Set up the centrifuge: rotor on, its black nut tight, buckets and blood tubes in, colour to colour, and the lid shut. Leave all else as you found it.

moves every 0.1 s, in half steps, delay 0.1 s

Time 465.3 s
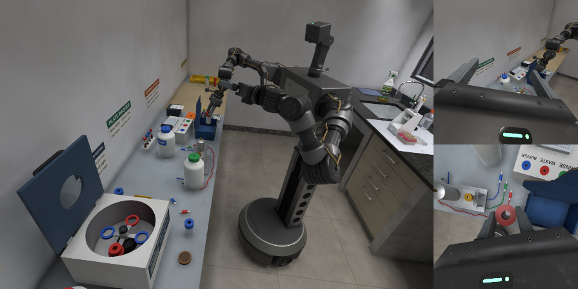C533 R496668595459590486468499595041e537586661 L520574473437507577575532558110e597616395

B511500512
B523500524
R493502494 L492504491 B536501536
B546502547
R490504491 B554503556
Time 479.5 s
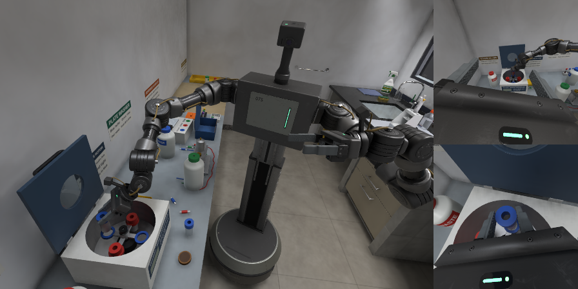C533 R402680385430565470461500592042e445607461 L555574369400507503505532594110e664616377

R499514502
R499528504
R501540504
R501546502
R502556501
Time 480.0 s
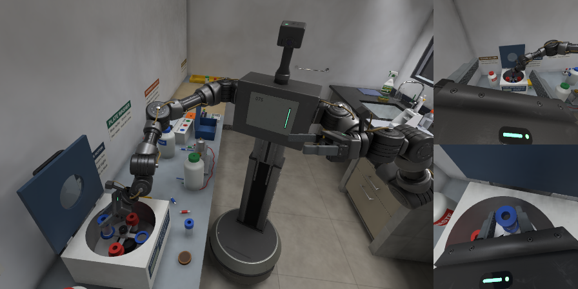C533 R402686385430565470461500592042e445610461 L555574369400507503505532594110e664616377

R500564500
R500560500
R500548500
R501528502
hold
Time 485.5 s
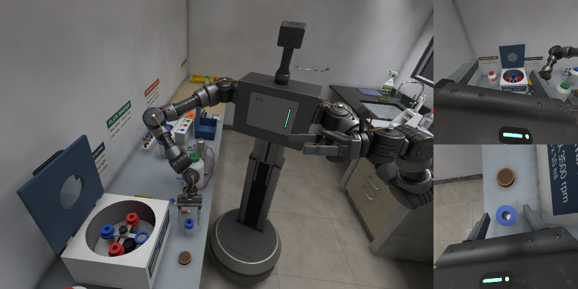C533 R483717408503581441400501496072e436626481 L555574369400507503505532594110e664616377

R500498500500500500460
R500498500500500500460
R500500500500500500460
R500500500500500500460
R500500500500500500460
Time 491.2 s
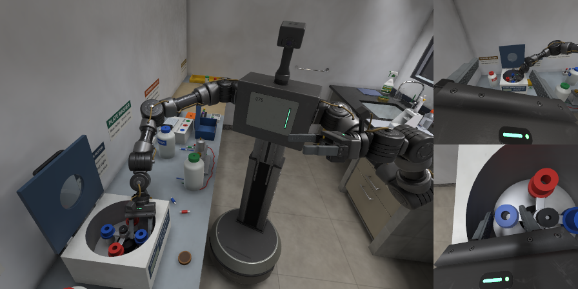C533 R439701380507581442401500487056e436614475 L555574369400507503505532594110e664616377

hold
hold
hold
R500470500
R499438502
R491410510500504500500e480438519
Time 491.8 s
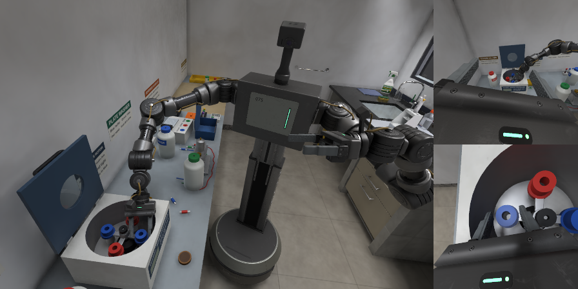C533 R439695380507581441401500487056e435610477 L555574369400507503505532594110e664616377

R478404525502510501500
R455418547500520500500
R436448571500528500500
R421476587499534502500
R419492593499536502500
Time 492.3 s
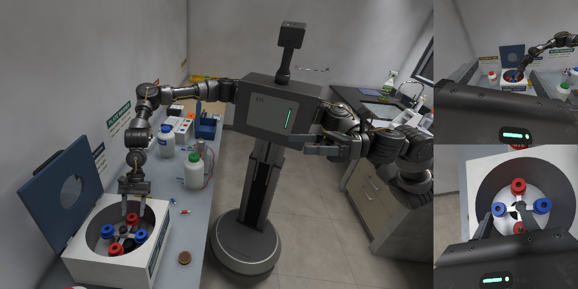C533 R429679391498581441400499502056e429600487 L556574369400507503505532594110e664616377

R423500594499538502500
R423502599499540502500
R429502600499540502500e487494580
R433502603499538502500
R436502604499538502500
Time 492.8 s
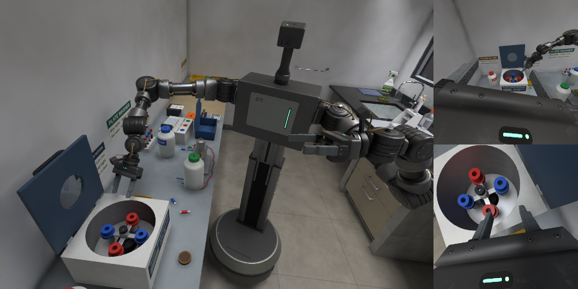C533 R408679418475580445408498538056e422599513 L555574369400507503505532594110e664616377

R437502609502540501500
R443502610502540501500
R446502614499542502500
R453502613499540502500
R455502612499540502500
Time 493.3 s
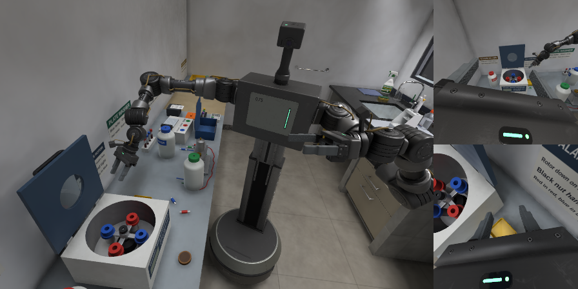C533 R395680443459580456424497565056e422599530 L555574369400507503505532594110e664616377

R458502615499542502500
R462502616501542502474
R466502617501542502500
R468502616499540502500
R475502616499540502500
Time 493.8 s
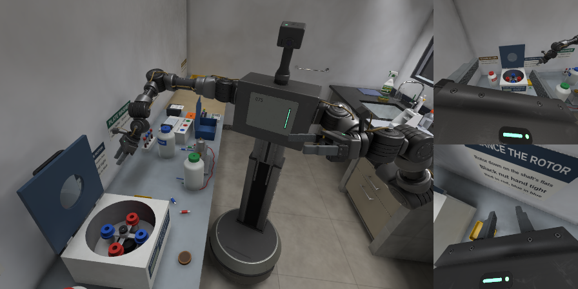C533 R385680472445579473452496588035e425600547 L555574369400507503505532594110e664616377

R479500617501540502500
R481502617501542502500
R485502616499542502500
R489502618499542502500
R491502616499542502500
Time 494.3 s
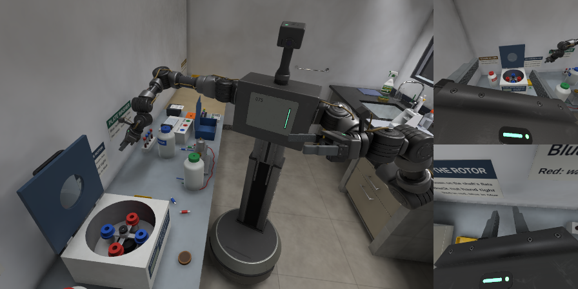C533 R380680504437578496489496599030e432600564 L555574369400507503505532594110e664616377

R495502617501542502500e523506542
R498502616501540502500
R502502615499540502500
R507502619499542502500
R510500617499542502500
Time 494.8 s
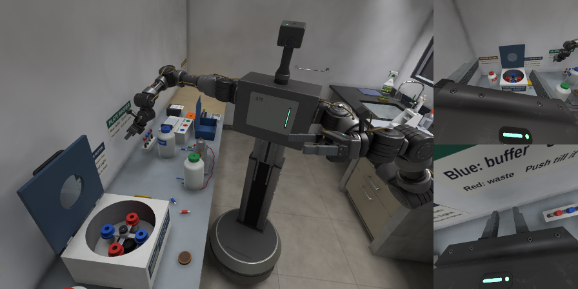C533 R380681533438577518525497597030e438601575 L555574369400507503505532594110e664616377

R514500617501542502500e524504538
R518502616501542502500e522494531
R523504615499542502500e521478527
R525502614499540502500e517464526
R530502613499540502500e517462521
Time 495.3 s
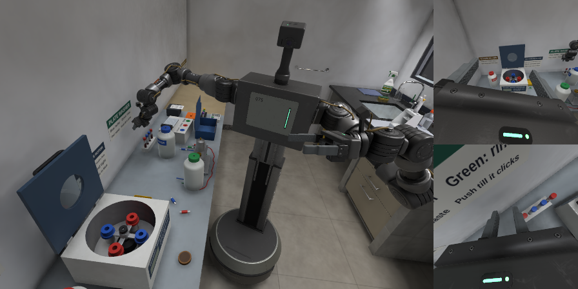C533 R384682560446576537555498584030e443599582 L555574369400507503505532594110e664616377

R536500613499542502500
R540504614500542500500e520468518
R540514607500540500500e516478515
R537528600502536501500e510490509
R527546570501526502500e498508499
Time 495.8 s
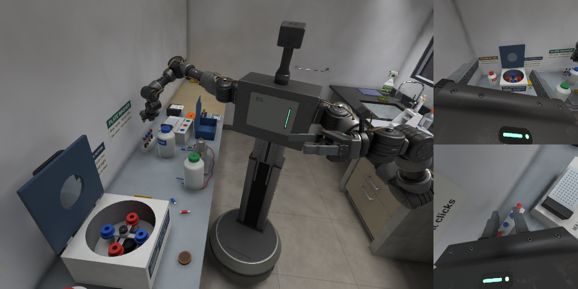C533 R394685590463575554582499557030e449591588 L555574369400507503505532594110e664616377

R514554537500514500500e487514488
R505538512500506500500e489514488
R501516502
hold
hold
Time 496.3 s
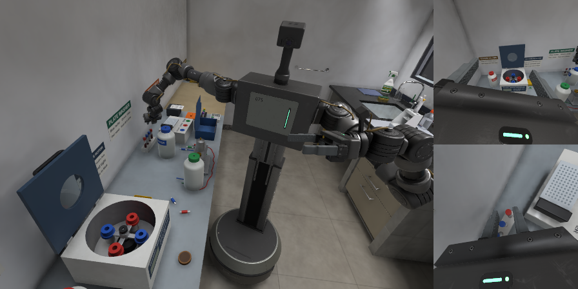C533 R396692595466575557586500552030e447594586 L555574369400507503505532594110e664616377

hold
hold
R494536507
R489570516498500499500
R489576518
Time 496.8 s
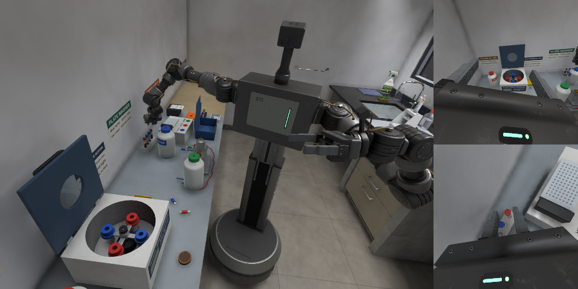C533 R395696596466575557586499552030e446594585 L556574369400507503505532594110e664616377

R489564516
R492550512e465514456
R495540511e468512453
R498524508e479506471
Re493502490
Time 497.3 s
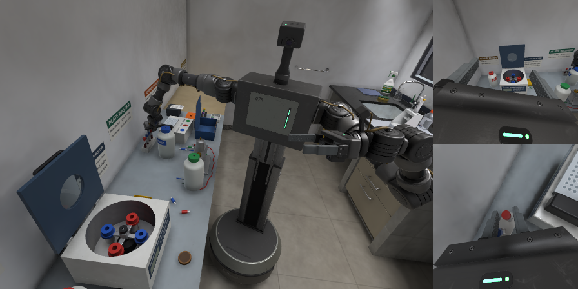C533 R393711600466575556585500552030e437600572 L555574369400507503505532594110e664616377

R500500500
R500498500500500500485
hold
hold
R501500498
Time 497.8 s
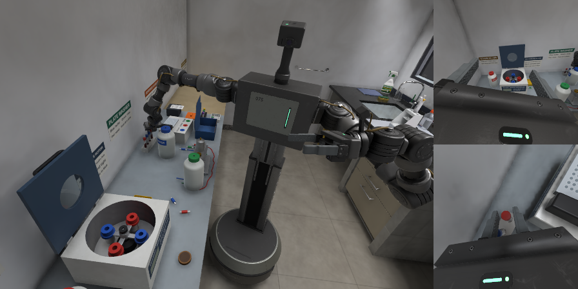C533 R393711600466576556585500552023e436600572 L555574369400507503505532594110e664616377

hold
hold
hold
hold
R502458501498500499497e520474531
R502414499
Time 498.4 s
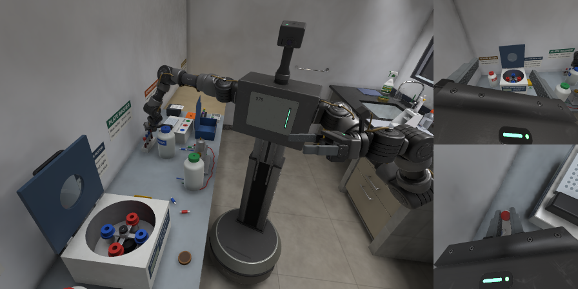C533 R393709599466576556585500552018e438598574 L555574369400507503505532594110e664616377

R508386494500496500500
R515382484500488500500
R525388470502478501500
R532396453502470501500e565444554
R534416435500462500500e557452541
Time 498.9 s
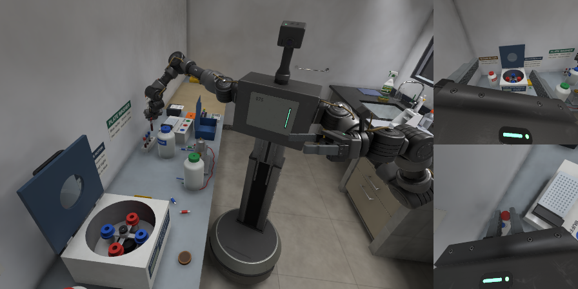C533 R397681594459576551578500563018e453582590 L555574369400507503505532594110e664616377

R531432422500460500500e545460530
R527454408500458500500
R519470397500458500500
R515486392500458500500
R510494386500458500500
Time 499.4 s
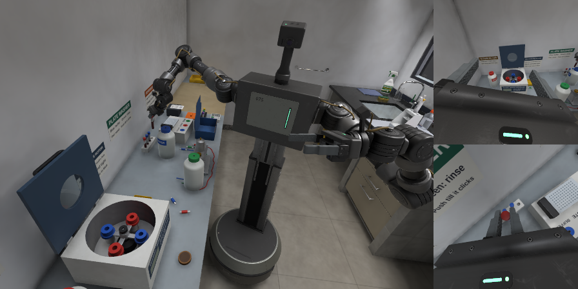C533 R403670574445576536554500584018e458577593 L556574369400507503505532594110e664616377

R509502382498456499500e472522481
R508504379498458499500
R507508381498458501500
R507510381500458500500
R507512377500458500500
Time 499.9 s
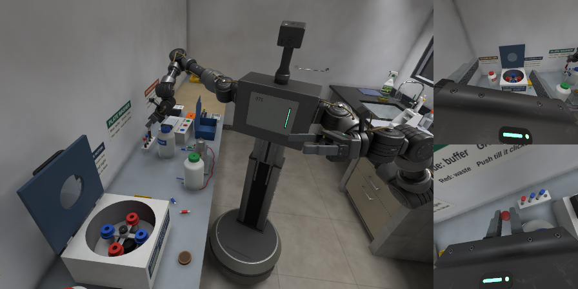C533 R405671544436576513521500598018e450581587 L555574369400507503505532594110e664616377

R505512374500458500500
R505512374498460499500
R508508373498462499500
R510504372498462501500
R510500374499464502500
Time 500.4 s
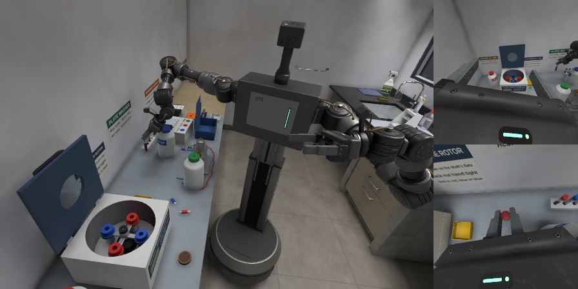C533 R407673513436576490486500599018e439589575 L555574369400507503505532594110e664616377

R508498373500466500500
R508494373500466500500
R510490374498468499500
R512488374498470499500
R511484376500474500500e469528412
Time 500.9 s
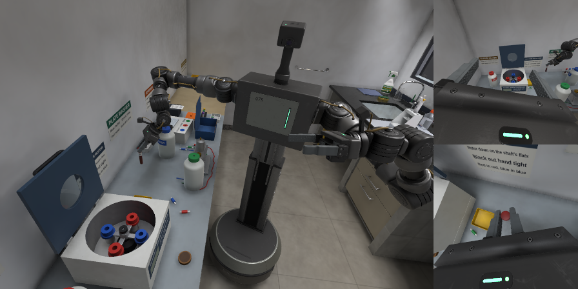C533 R409672481441576472458501591018e429599558 L555574369400507503505532594110e664616377

R510480378499474502500e478520412
R508476379499476502500e481516413
R510476380500478500500e484512410
R509474382500480500500
R510470380498480499500
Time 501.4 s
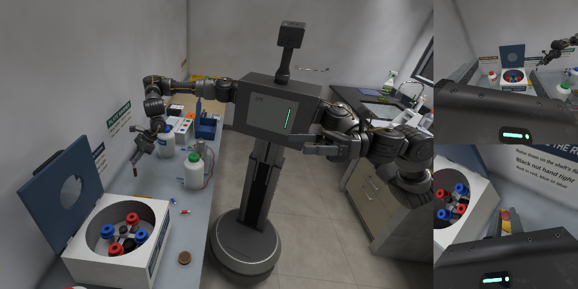C533 R412666448449576460439500579018e423605531 L555574369400507503505532594110e664616377

R509468382498480499500
R511466384499482502500
R511464384499484502500
R511462382500484500500
R509462384500486500500
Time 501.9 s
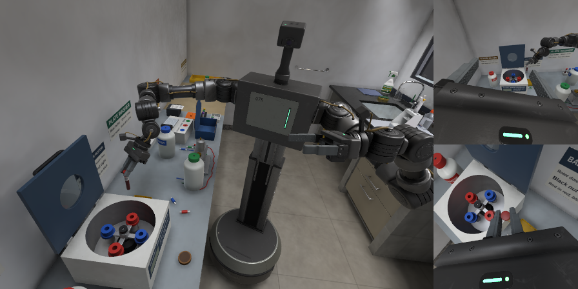C533 R414658418455576452427500568018e423605508 L555574369400507503505532594110e664616377

R511462384498486499500
R511462384498486501500
R510464386498486501500e527478414
R509472384499484502500
R509484384500484500500
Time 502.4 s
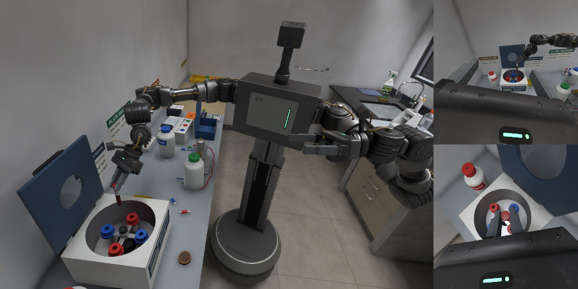C533 R416650392461575447420501560018e428602489 L555574369400507503505532594110e664616377

R510512386500486500500
R507542396498488499500
R506580421498490501500
R502598449499492502500
R501600475
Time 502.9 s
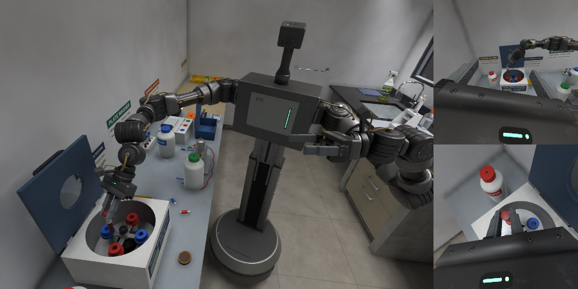C533 R419659367467576443414501551018e438604469 L556574369400507503505532594110e664616377

R498580491
R500548500
R499518502
hold
hold
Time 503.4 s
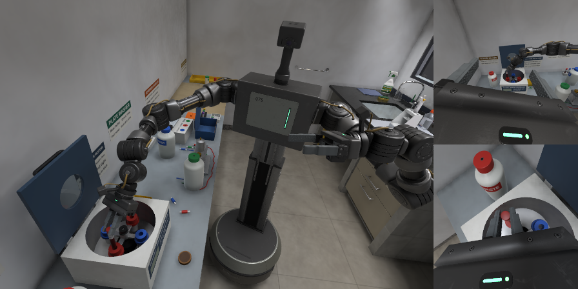C533 R419673364468575443413500550018e442613466 L555574369400507503505532594110e664616377

hold
R497510503
R496522505
R497532503
R498536499
R500546500
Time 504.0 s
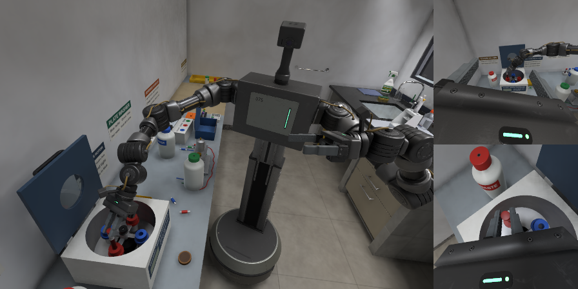C533 R418676365467575443413500550018e442615467 L555574369400507503505532594110e664616377

R502554501
R502560501
R502560501
R500550500
R500540500
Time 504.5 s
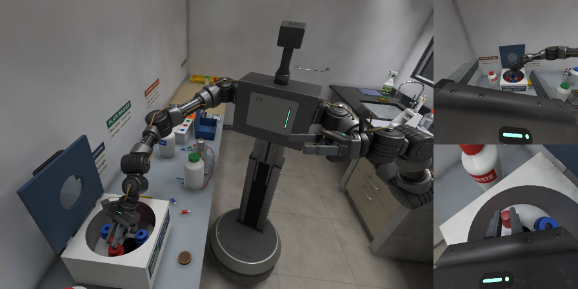C533 R418690365468576443413500550018e445622465 L555574369400507503505532594110e664616377

R500524500
hold
hold
hold
hold
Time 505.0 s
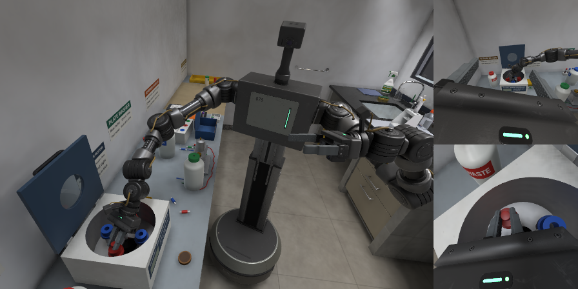C533 R418695365467575443413500550018e446625465 L556574369400507503505532594110e664616377

R500502500501500498512
hold
hold
R502502501
hold
hold
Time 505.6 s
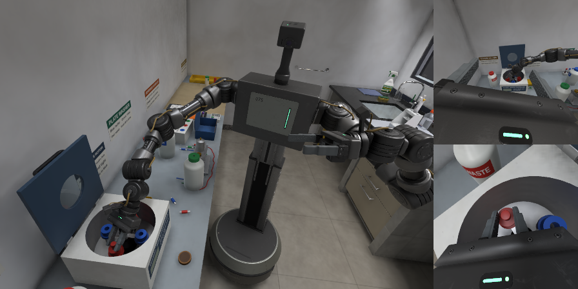C533 R418695365468576443413501550030e446625465 L555574369400507503505532594110e664616377

hold
hold
hold
hold
hold
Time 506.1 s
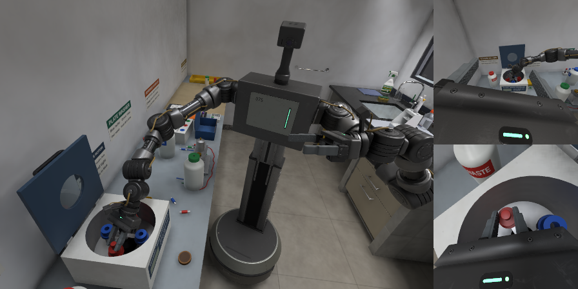C533 R418695365468576443413501550030e446625465 L555574369400507503505532594110e664616377

R500470500
R499442504499498502500
R502428521498492501500
R505438547498484499500
R507454569498476499500
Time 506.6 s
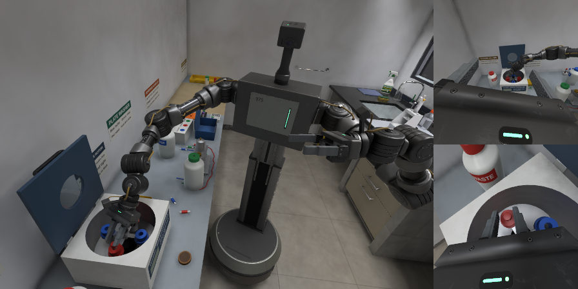C533 R419686366469575442412500548030e442620468 L555574369400507503505532594110e664616377

R510472582498470499500
R512484587498466501500
R514486587496466501500
R514488575496472499500
R510488559498478499500
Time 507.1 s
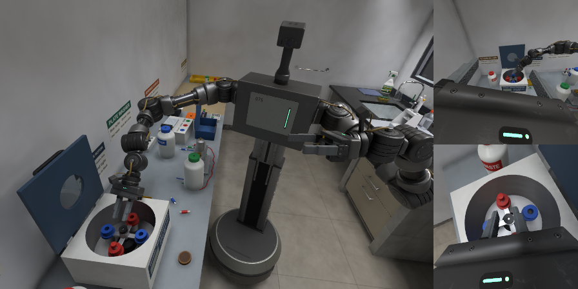C533 R421678385483573434403500525030e429616493 L555574369400507503505532594110e664616377

R507494533500486500500
hold
R502502501
hold
hold
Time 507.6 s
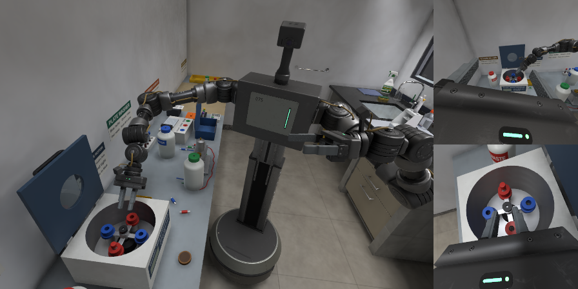C533 R422677393490573432401501515030e426615502 L555574369400507503505532594110e664616377

B500500498
B500500490
B500500479
R497500503 B500500468
L495500503 B500500458
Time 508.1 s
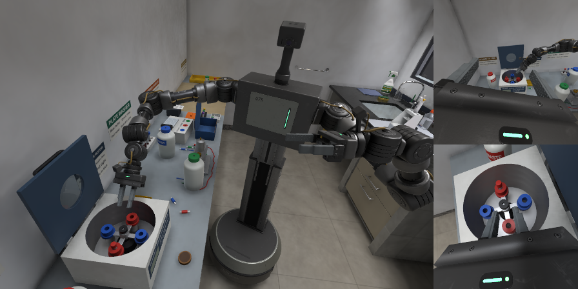C533 R419677398488573432402500518030e426615506 L552574370400507506508532594110e660616375

B500500450
R497500503 L495498503 B500500442
B500500435
L499500502 B500500430
R499500502 B500500426
